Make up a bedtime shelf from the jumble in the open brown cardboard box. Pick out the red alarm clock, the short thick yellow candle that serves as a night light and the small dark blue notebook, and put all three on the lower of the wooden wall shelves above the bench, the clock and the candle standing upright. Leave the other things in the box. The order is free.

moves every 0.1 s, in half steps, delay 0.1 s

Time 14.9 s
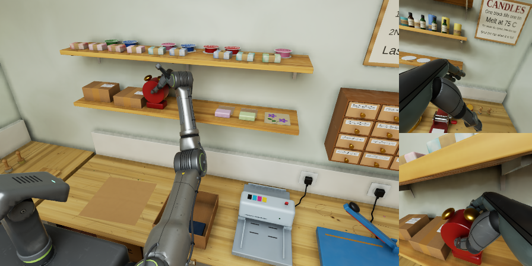C529 R455595536431562538527473592055t519517648i525593649m505589649r485585645l467600630e498636437 L284595474477565572597524508114t518513647i525376648m505376649r485375645l467377622e266589377

Rt501500500i500501500m500501500r500501500l500501500
R501498494t501500500
Rt500501500i500501500m500501500r500501500l500502500
Rt500500499i500501500m500501500r500501500l500502500
Rt500497500i500504500m500504500r500505500l501501501
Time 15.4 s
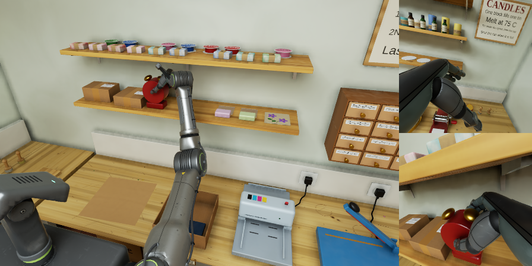C529 R455595536431562538527473592060t519515648i525595649m505590649r485587645l467601630e498636437 L284595474477565572597525508114t518513647i525376648m505376649r485375645l467377622e266589377

Rt499493500i500508500m500509500r500513499l501504500
R502498496t499493500i500511500m500511499r500515499l500507498
Rt499493500i500510500m500510500r500513500l499511496
Rt500497500i500505500l499509497
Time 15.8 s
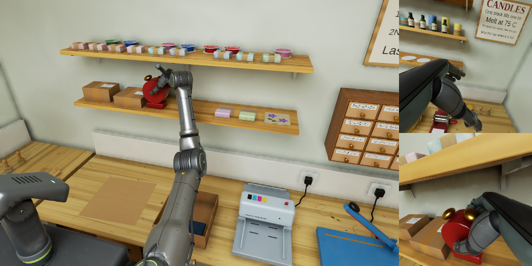C529 R455595536432562538527473592074t518509648i525603649m505599649r485599644l468606630e498636437 L284595474477565572597524508114t518513647i525376648m505376649r485375645l467377622e266589377

Rt500499500i500501500
R513498494i500498500l500501500
R534496486i500497500l500499501
R565494475l500498501
